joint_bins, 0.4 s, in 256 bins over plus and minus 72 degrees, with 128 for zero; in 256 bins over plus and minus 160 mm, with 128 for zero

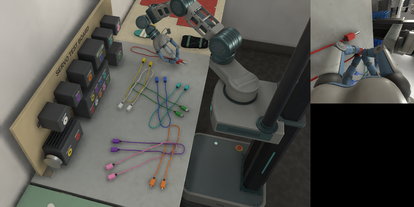R joints 48 -20 61 75 -40 100 -100, 401 -221 874, -77 27 -58, -15 81 57, 12, tips 0 -22 155, 9 0 153, 0 9 153, -18 0 155. Torso joints 590. Base. Camera 223 992 1932, 15 -63 -76, -97 -24 1

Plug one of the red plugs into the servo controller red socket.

122 141 114 141 130 122 128 0 128 128 128 128 128 128 128 128 128 128 128 128 128 128 128 128
